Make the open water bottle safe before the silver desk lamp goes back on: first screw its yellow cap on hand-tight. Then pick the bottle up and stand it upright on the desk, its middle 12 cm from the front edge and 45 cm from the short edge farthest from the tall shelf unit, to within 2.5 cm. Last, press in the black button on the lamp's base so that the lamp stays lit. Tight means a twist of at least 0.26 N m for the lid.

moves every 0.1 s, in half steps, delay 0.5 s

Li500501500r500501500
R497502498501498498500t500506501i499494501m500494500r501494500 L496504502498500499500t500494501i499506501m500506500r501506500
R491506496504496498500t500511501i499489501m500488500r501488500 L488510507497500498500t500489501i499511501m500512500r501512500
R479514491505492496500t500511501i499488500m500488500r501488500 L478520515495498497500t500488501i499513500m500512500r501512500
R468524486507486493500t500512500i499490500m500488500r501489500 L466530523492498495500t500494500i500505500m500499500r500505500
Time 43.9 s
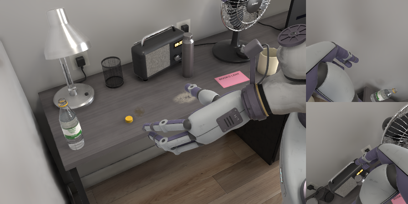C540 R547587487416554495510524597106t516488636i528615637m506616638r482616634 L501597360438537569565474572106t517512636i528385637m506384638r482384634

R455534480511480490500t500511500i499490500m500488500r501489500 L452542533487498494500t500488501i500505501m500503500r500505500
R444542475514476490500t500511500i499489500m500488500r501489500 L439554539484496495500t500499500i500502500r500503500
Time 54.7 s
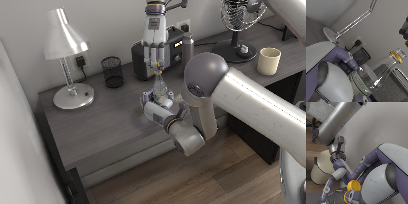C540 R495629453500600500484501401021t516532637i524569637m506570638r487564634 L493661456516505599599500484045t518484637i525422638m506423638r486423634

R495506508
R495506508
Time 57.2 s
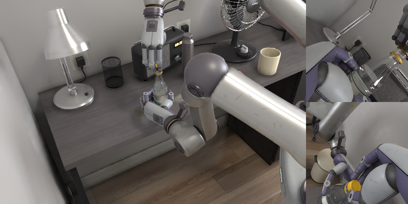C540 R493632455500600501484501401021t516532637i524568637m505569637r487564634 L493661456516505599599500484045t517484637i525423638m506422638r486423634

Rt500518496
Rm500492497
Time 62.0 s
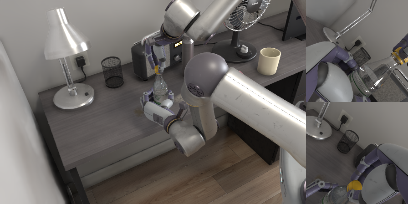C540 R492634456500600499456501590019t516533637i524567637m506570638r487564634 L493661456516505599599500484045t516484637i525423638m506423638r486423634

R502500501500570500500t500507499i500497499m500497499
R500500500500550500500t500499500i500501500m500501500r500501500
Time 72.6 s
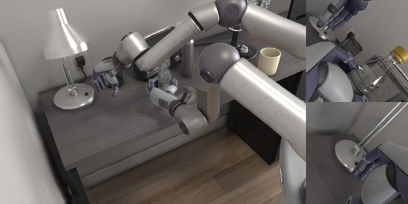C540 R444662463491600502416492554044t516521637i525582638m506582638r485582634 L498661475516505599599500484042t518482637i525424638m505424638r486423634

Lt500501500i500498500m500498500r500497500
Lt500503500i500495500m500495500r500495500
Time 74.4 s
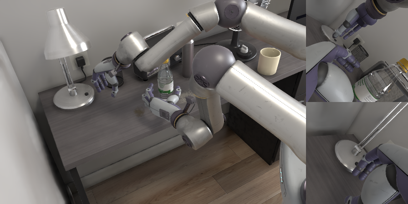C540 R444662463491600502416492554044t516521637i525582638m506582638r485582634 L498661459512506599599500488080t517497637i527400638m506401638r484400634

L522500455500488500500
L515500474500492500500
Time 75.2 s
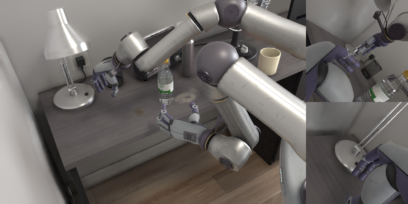C540 R444662463491600502416492554044t516521637i525582638m505582638r485582634 L509660433490506599599500510080t517497637i527400638m505401638r484400634

Rt540524495i503528499m500523504r499510502
Rt556547479i505553486m500551499r497531501
Rt544565460i507561471m500569482r495555490
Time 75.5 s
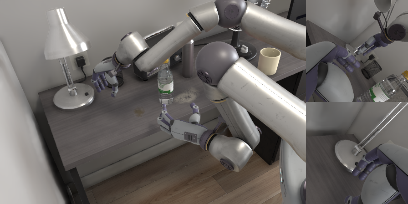C540 R444662463491600502416492554044t516521637i525582638m506582638r485582634 L509660433490506599599500510080t517497637i527400638m506401638r484400634

Rt506568451m500561470r494557477
Rt486548463i502518485r496537479
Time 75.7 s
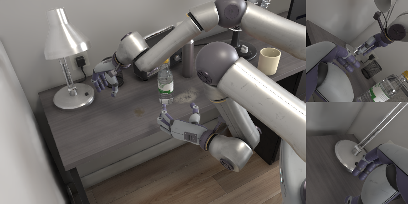C540 R444662463491600502416492554044t517522637i525582638m505582638r485582634 L509660433490506599599500510080t517497637i527400638m505401638r484400634

Rt491520483i501507492m500510491r498516488
Rt495504498i500501499m500495505r499506494
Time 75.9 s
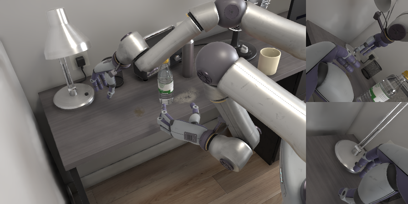C540 R444662463491600502416492554048t545535636i527602638m506597641r485589635 L509660433490506599599500510080t517497637i527400638m506401638r484400634

Rt498493509i499495506m500460525r501489509
Rt489486517i498480518m500399517r507432523
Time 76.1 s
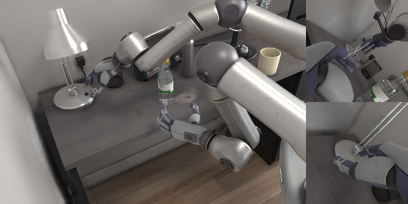C540 R444662463491600502416492554050t579579608i532645619m505646631r481628630 L509660433490506599599500510080t517497637i527400638m506401638r484400634

Rt480480518i497475519m500380476r510385492
Rt476484511m500410448r509395452
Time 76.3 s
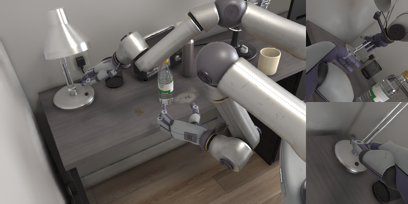C540 R444662463491600502416492554034t567610583i533654610m505667614r479651615 L509660433490506599599500510080t517497637i527400638m505401638r484400634

Rt483490504m500463456r504445450
Rt491495501i499494504r501485468
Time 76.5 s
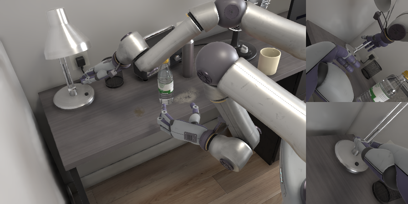C540 R444662463491600502416492554031t566611584i533655609m505662619r478654613 L509660433490506599599500510080t517497637i527400638m506401638r484400634

Rt498497500i499494503m500497490r500497487
Rt500497501m500499493
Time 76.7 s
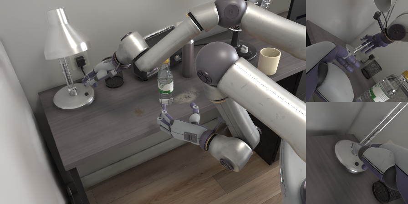C540 R444662463491600502416492554000t558601597i531643621m506590642r483608635 L509660433490506599599500510080t517497637i527400638m506401638r484400634

R497504505t500498500i500498501r500499497
R491510513t500499500
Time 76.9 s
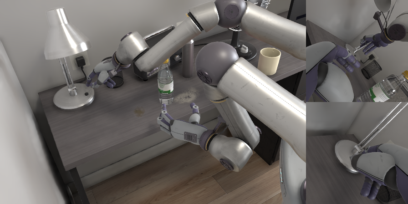C540 R444662463491600502416492554000t541591603i530630629m506532600r489531598 L509660433490506599599500510080t517497637i527400638m505401638r484400634

R482520524t499500500
R473528535
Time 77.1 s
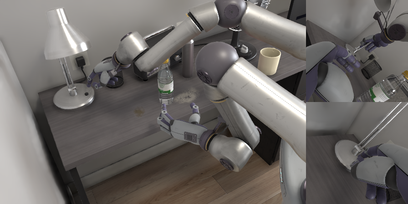C540 R444662463491600502416492554000t536588604i530627631m506529590r489526582 L509660433490506599599500510080t517497637i527400638m506401638r484400634

R468534541
R469534540
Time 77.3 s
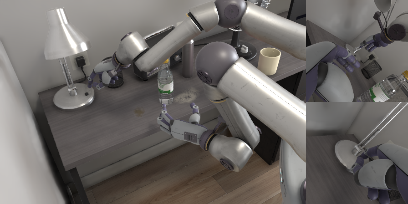C540 R444662463491600502416492554000t537587604i529624632m505528585r489525577 L509660433490506599599500510080t517497637i527400638m506401638r484400634

R474536533
R479538529
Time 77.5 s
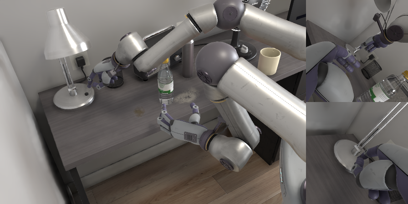C540 R442663465491600502416492554000t537586604i529624633m506528584r489524577 L509660433490506599599500510080t517497637i527400638m505401638r484400634

R486536517
R494534506
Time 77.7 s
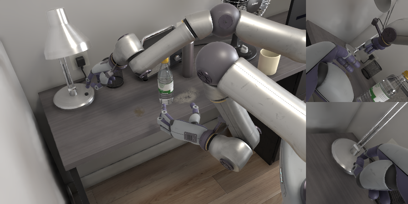C540 R439667469492600501416492554000t536586604i529624633m505528584r489524577 L509660433490506599599500510080t517497637i527400638m506401638r484400634

R499530502
R500526500
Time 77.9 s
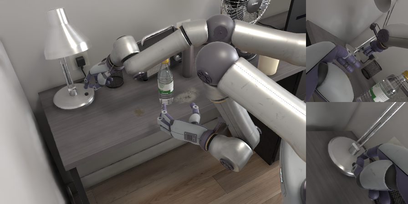C540 R436671473492600501416492554000t536586604i529624633m506528584r489524577 L509660433490506599599500510080t517497637i527400638m506401638r484400634

R503522499
R506526499
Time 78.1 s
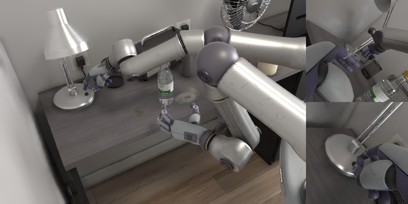C540 R434675476492600501416492554000t536586604i529624633m506528584r489524577 L509660433490506599599500510080t517497637i527400638m506401638r484400634

R508530498
R508530498
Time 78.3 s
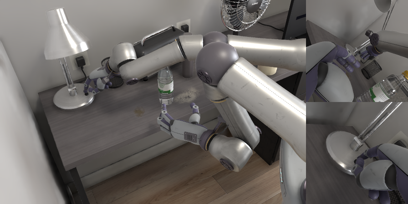C540 R434679476492600502416492554000t536586604i529624633m505528584r489524577 L509660433490506599599500510080t517497637i527400638m506401638r484400634

R511530498
Ri500502499
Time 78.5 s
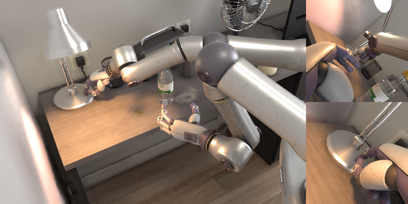C540 R433680476490600502416491554000t536586604i529624633m505528584r489524577 L509660433490506599599500510080t517497637i527400638m506401638r484400634

hold
hold
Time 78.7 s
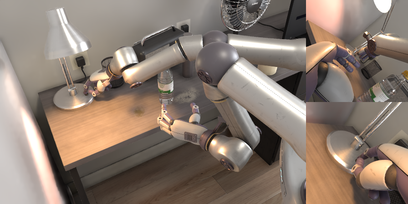C540 R433680477488599503417489554000t536586604i529624633m505528584r489524577 L509660433490506599599500510080t517497637i527400638m505401638r484400634

R519520496i500501500
R523512494
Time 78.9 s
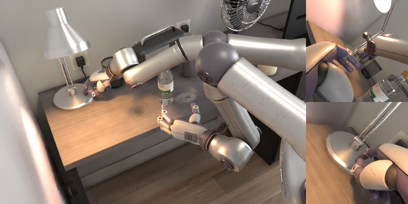C540 R432681477487599503417487554000t536586604i529623633m505528584r489524577 L509660433490506599599500510080t517497637i527400638m505401638r484400634

R530498486
R540480479
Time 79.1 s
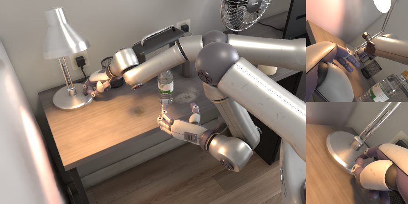C540 R432681477487599503417487554000t536586604i529623633m505528584r489524577 L509660433490506599599500510080t517497637i527400638m505401638r484400634

R551468466i500495502
R559464457
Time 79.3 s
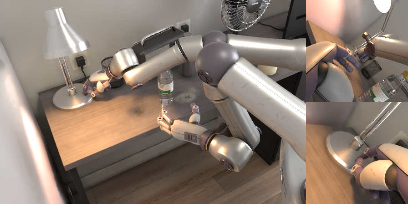C540 R432681477487599503417487554000t536586604i529624633m505528584r489524577 L509660433490506599599500510080t517497637i527400638m505401638r484400634

R561466454i500499500
R557470456
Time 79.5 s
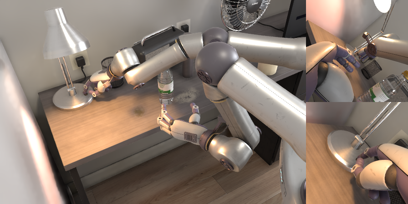C540 R434681476488599503417488554000t536586604i530628631m506528584r489524577 L509660433490506599599500510080t517497637i527400638m505401638r484400634

R542480468i500501500
R526488479
